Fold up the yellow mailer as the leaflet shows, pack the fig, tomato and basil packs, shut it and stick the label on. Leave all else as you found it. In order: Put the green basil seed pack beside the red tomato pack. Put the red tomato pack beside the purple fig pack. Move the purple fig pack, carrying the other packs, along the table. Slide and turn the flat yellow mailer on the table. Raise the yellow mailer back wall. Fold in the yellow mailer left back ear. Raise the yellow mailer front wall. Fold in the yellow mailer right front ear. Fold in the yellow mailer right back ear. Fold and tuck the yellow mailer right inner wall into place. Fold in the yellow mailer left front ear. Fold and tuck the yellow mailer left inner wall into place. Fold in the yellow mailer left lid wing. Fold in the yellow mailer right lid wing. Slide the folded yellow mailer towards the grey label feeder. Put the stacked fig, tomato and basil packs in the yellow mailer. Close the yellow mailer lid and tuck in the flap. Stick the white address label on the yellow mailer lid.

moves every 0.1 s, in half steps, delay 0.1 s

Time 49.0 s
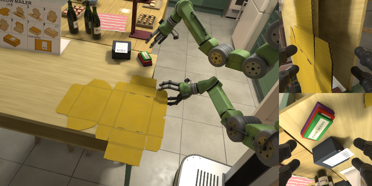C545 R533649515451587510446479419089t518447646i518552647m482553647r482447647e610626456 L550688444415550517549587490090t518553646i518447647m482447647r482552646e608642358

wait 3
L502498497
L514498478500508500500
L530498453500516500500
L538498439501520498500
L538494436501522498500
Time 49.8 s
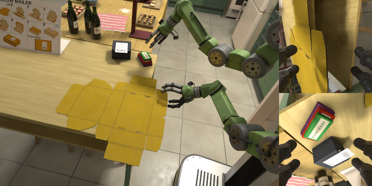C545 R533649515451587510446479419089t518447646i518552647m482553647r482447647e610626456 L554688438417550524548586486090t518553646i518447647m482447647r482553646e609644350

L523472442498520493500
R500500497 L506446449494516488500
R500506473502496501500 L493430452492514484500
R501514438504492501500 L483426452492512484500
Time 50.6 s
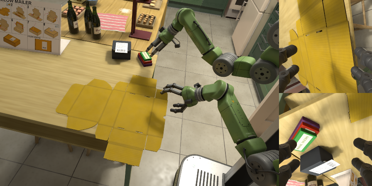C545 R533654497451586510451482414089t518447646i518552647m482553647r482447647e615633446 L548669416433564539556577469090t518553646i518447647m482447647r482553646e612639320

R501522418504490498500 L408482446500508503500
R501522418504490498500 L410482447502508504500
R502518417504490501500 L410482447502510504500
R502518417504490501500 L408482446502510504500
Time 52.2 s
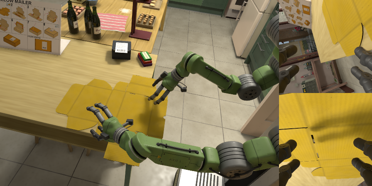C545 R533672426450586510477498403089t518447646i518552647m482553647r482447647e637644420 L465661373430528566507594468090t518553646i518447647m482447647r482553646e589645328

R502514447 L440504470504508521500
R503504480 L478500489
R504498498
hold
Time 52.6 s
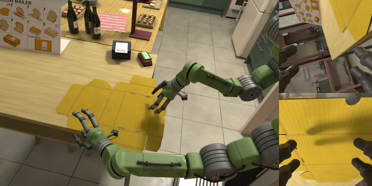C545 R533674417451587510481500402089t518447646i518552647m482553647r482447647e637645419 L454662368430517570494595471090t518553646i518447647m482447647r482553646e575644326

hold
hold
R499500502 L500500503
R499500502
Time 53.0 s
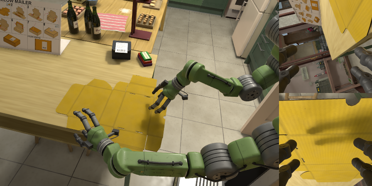C545 R533674417451587510481500402089t518447646i518552647m482553647r482447647e637645419 L455662368430517569494595470090t518553646i518447647m482447647r482553646e576644326

R500498503 L502498504
hold
hold
L503498500
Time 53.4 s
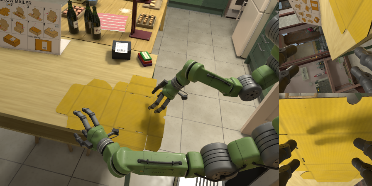C545 R533674417451587509481500402089t518447646i518552647m482553647r482447647e637644419 L455662369430517569494595470090t518553646i518447647m482447647r482553646e575644326

R500508500 L500502500
R498532499 L497508500
R497546500 L494516501
R497542500 L492520501
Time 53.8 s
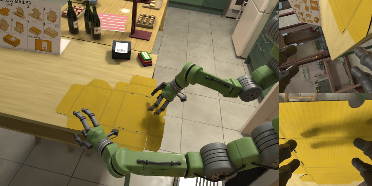C545 R533679417451587510481500402089t518447646i518552647m482553647r482447647e637645419 L454663369430517570494595470090t518553646i518447647m482447647r482553646e575644326

R499534502 L492518501
R502532501 L493518502
R502526501 L492514511
R500514500 L486510535
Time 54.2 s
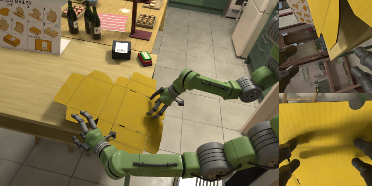C545 R532687418451587509481500402089t518447646i518553647m482553647r482447647e638647420 L452668369430517570494595471090t518553646i518447647m482447647r482553646e572644326

L480502553
Ri500501500 L482502561
L485496556
L489480544500500503500
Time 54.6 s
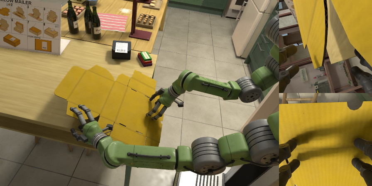C545 R532688418451587509481500402089t518447646i518553647m482553647r482447647e638647420 L448669381430517570494595470090t518553646i518447647m482447647r482553646e567642330

R503490500500500503500 L496472529499502504500
R500466500501500506500 L500482513
R486450505501496508500
R459456514503490512500 L502496501
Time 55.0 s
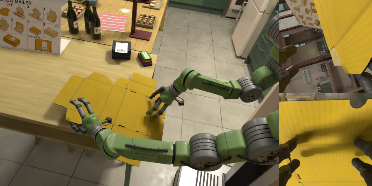C545 R531683418449585509482499402090t518447646i518553647m482553647r482447647e639647420 L446666386431516570492595470090t518553646i518447647m482447647r482553646e565641332

R438468523504486515500
R426478529502484517500
R428488529501482518500
R445504524501486518500 L503498500
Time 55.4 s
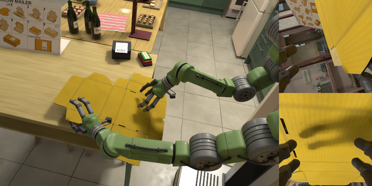C545 R517677422439579504492500400090t518447646i518553647m482553647r482447647e631646420 L446665386431516570492595470090t518553646i518447647m482447647r482553646e565641332

R466522515502490514500
R485536506500496510500
R499544502498500509500 Lt500499500
R506548499500500507500i500499500 Lt500499501
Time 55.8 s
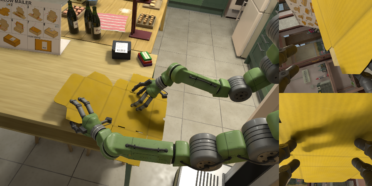C545 R510681425432573501499500400090t518447646i518554647m482553647r482447647e628648421 L446666386431516570492595470091t518554646i518447647m482447647r482553646e565641332

R507552500502500504500e516520499 L506490502499502504500t500498501e497496500
R507552500 L518480503498510516500
L529472504498516526500t500497500
L534470505497518530500
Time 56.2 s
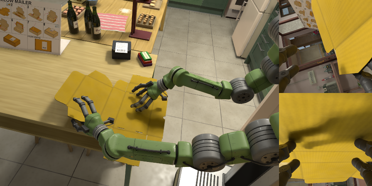C545 R510682425427569501498499400091t517446646i518553645m482553647r482447647e631650421 L450662386433511573482594470091t518554647i518447647m482447647r482553646e566641332

Rt502502502i500499502 L536470505497518530500t500497500
Rt503502502 L540472503499518532500
Ri500499503 L542474504497520530500t501496500
L540474503495522526500
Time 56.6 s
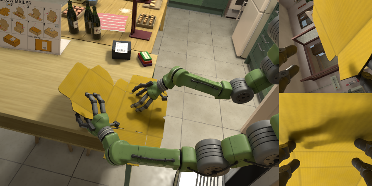C545 R510682425428569501498499400091t517446647i518553645m482553647r482447647e631650421 L459655386442497581457586472091t518555647i518447647m482447647r482553646e570645330

Rt503503501i500500503 L536472502490524523500t501495500
L530472503486526519500
Rt504504500 L528472503484526515500
L528474503482528514500t500495501
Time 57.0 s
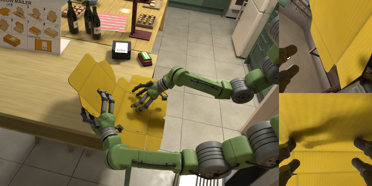C545 R510682425427569500499499400091t517446647i518553646m482553647r482447647e631650421 L468648386458496591438574475091t519554646i518447647m482447647r482553646e570645328

L530478503481528516500t500495501
R506552502502502494500 L533480502482528517500t500494501
L539486502484528518500
Rt503504501 L547492500486526519500
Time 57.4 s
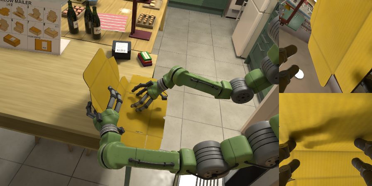C545 R510681425427569500500499400091t518446647i518553647m482553647r482447647e631650421 L476643386477505597425562479089t519553647i518447647m482447647r482553646e567642326

L554498501483526520500
L559504502482524521500
Rt503504500 L560510500483524522500t500497500
L560518500484524521500
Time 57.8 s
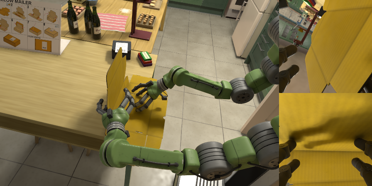C545 R510681425427569500500499400091t518446647i518553647m482553647r482447647e631650421 L489643386493515599412546486088t519551647i518447647m482447647r482553646e569642326

Rt503505500 L558526499486522522500t500499500
L560536497488520526500
L559544494490518530500
L556554492492518531500t499500500
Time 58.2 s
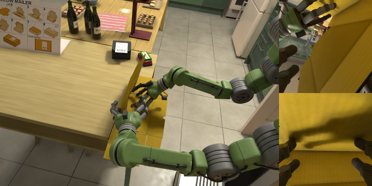C545 R510681425427569500500499400091t518447646i518554647m482553647r482447647e631650421 L504649385503525597404527496088t518551647i518447647m482447647r482553646e576645326

L543550492494514525500
L520530497496508512500t500501500
hold
Rt504505501 L495504504
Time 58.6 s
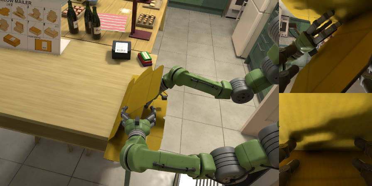C545 R510681425427569500500499400091t518447646i518554647m482553647r482447647e631650421 L512656383506530595401511503089t517552647i518447647m482447647r482553646e583649326

Ri500498501
R506554499 Lt501500499
hold
R507556500 Lt501500500
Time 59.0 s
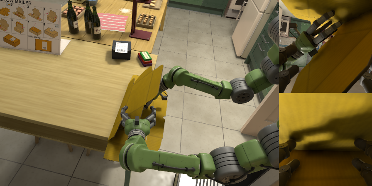C545 R510681425427569500500500400091t519446647i518553646m482553647r482447647e631650421 L512656383507530595401512503090t518553646i518447647m482447647r482553646e583649326

hold
Rt503506501
Lt501499500
hold
L483506502495498496500
R506558499i500497502 L455514504484492491500
Rt503506500 L430518507475486486500
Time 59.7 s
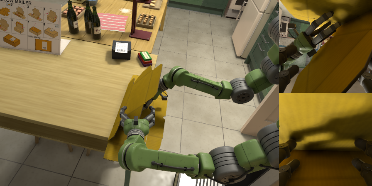C545 R510681425427568500499500400091t519447647i518554646m482553647r482447647e631650421 L510657383506532595401514502090t519553646i518447647m482447647r482553646e582648326

L417512510471484486500t500499501
L413506510469484484500
L411506508469484484500
R507558500 L412512504469484484500t499499500
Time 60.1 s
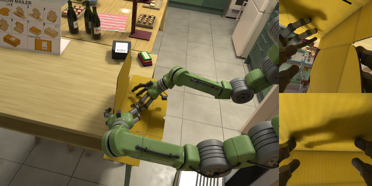C545 R510681425427568500500500400091t519446646i518554646m482553647r482447647e631650421 L493659385501550586403523488090t519553647i518447647m482447647r482553646e569642328

Ri500497503 L416522499469484484500
L424536491470484487500
Rt502507501i500496503 L437550480470484487500t500501500
L454552475476486489500t500496500i500503500m500504500r500495500
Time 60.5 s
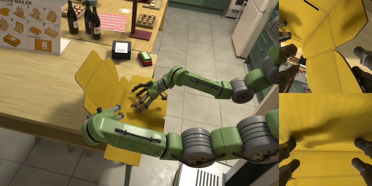C545 R510681425427568500500499400091t519447646i518554647m482553647r482447647e631650421 L477666383499568574409529472089t518552647i518447647m482447647r482553646e554632331

L472534477486492495500t500491500i500509500m500510500r500489500
L484518481494496498500t500489500i500511500m500512500r500487500
Rt503507501i500496502 L490512483496498499500i500511499m500512500r500488500
L492512484t500495499i500511499m500512500r500488500
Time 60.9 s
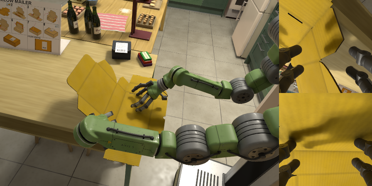C545 R510681425427569500500499400091t518446646i518553647m482553647r482447647e631650421 L473672378499574567411530465070t518543647i518456647m482457647r482542646e549629331

L494512485t500496500i500512500m500512500r500488500
L494512485498498499500t500494500i500512500m500512500r500488500
L492512484t500489500i500512500m500511500r500490500
Rt503508501 L492512484t500488500i500505500m500505500r500495500
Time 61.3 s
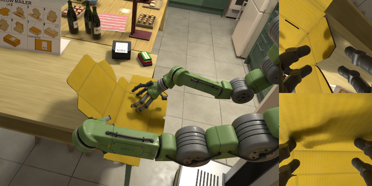C545 R510681425427568500500499400091t518446647i518553647m482553647r482447647e631650421 L472673374498575566412530464050t518536647i518470646m482471647r482528646e549629329

L494512485498500499500t500489500i500505500m500504500r500497500
L494512485t500498499i500505499m500506499r500495499
L492510484t500499500i500501500m500501500r500499500
L492510484498498499500t500497500i500502500m500502500r500498500
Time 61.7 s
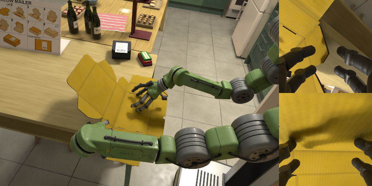C545 R510681425427568500500499400091t518447647i518553647m482553647r482447647e631650421 L471675370499575566412530464033t518526646i518477646m482478646r482522646e549628328

Ri500496501 L492512484t500493499i500506499m500507498r500494499
L494512488498500499500t500498500i500500501m500499500r500501500
L495508494
Li500497501
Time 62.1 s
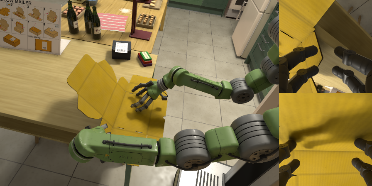C545 R510681425427569500499500400091t518447647i518554646m482553647r482447647e631650421 L471677367499576565412530463026t518521646i518479646m482480646r482520646e548628326

Li500499500
hold
Rt503509500i500495502
hold
L493506502
Rt504509501 L490508503
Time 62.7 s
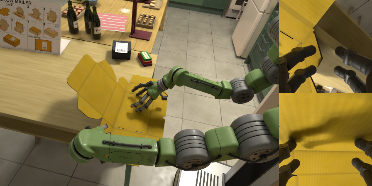C545 R510682425427569500499500400091t518447646i518554646m482553647r482447647e631650421 L471677367498576565412530463029t518522646i518477647m482477646r482523646e548628326

hold
Ri500494503
hold
hold
L500508507504504501500t500495500i500505500m500504500r500496501
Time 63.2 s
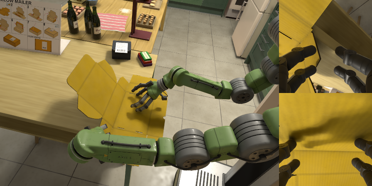C545 R510681425427568500500500400091t519447647i518554646m482553647r482447647e631650421 L470677367499576565412530463029t518522646i518477647m482477646r482523646e547627326

L506510512507508500500
L508512513509508502500t500495500i500505500m500505500r500495500
Ri500494502 L508512516509508502500t500495500i500506500m500504500r500494500
Rt503509500 L512516521506508499500t500495500i500505500m500504500r500494500
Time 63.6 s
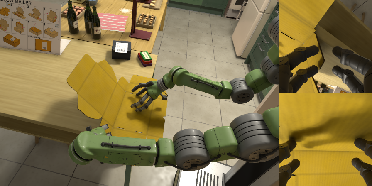C545 R510681425427568500500500400091t519447647i518554647m482553647r482447647e631650421 L472678369501573569410531468020t518517646i518482647m482481646r482519647e547628326

Ri500493502 L514518525505506496500t500495500i500506500m500505500r500495500
L508514519t500495500i500506500r500494500
Lt500495500i500506500m500505500r500494500
Lt500495500i500501500m500505500r500494500
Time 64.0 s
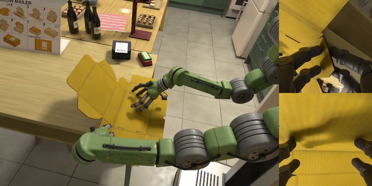C545 R510681425427568500500500400091t519447646i518554646m482553647r482447647e631650421 L475681373504570571409533473007t518511647i518488647m482486646r482513647e548629327

Lt500501499m500505500r500494499
Rt503510501 Lt500501499m500505500r500499499
Lt500495498i500508497m500504498r500495497
Lt500490497i500513495m500508496r500489495
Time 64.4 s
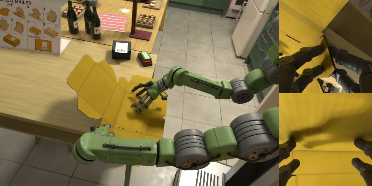C545 R510681425427568500500499400091t519446646i518553646m482553647r482447647e631650421 L475680373504570571409533473006t518511646i518488647m482490647r482509647e548629327

Lt500487495i500517492m500513493r500483492
Lm500514493
Lt500490496i500518492m500515493r500485493
L496506502i500517492
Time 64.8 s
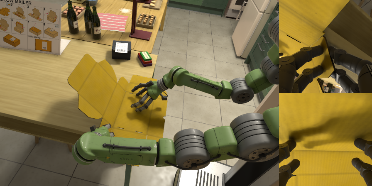C545 R510681425427568500500500400091t519446646i518553646m482553647r482447647e631650421 L475680373505570571409533473002t518507646i518489647m482490646r482507646e548629327

L506498502488496506500t500491496i500517493m500514494r500486494
L524488501474492511500
L534484501467490510500
L536486502466486505500
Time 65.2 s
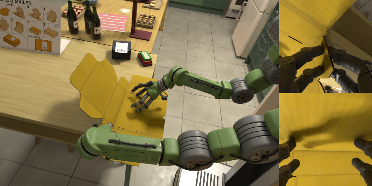C545 R510681425427569500500500400091t519446646i518553646m482553647r482447647e631650421 L478679372500576565409527469000t518507646i518490647m482491646r482507646e554633329

Rt502510502 L529492502469482494500i500514494m500510495r500487494
L523496502474478485500
Ri500492502 L519498504474478481500i500512494m500509496
Ri500491502 L519500504473478480500
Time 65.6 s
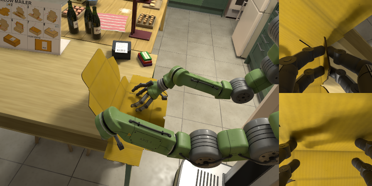C545 R510681425427568500499500400091t518448647i518554647m482553647r482447647e631650421 L485675373494588547415520452000t518507646i518493646m482493645r482507646e562636333

Rt503508500 L518502503471478478500i500511495r500488495
Ri500491502 L519502504474476478500r500489496
L521504506476474482500m500511496r500490496
L522506511478470486500
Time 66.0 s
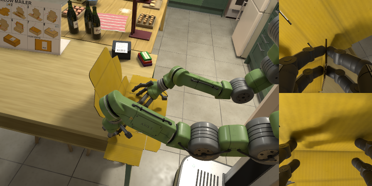C545 R510681425427569500499499400091t518447647i518554646m482553647r482447647e631650421 L489674374500595530428521434000t518507647i518493646m482491645r482505645e561633338

Rt504508500i500490502 L524508515479466492500
L526510519481466496500
L523512522485464496500
Rt503508501 L520512527487464498500
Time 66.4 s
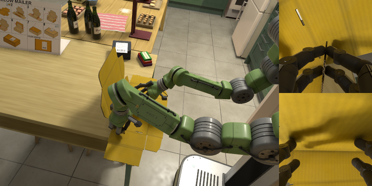C545 R510681425427569500500499400091t518446647i518553646m482553647r482447647e631650421 L495674377499599517447513417000t518507646i518493646m482491645r482505645e565632342

R506560499 L516514529490464500500
L514518531492462501500
R506560502 L512520531494462501500
Rt503509501 L510522533498464499500t500495497i500512494r500488495
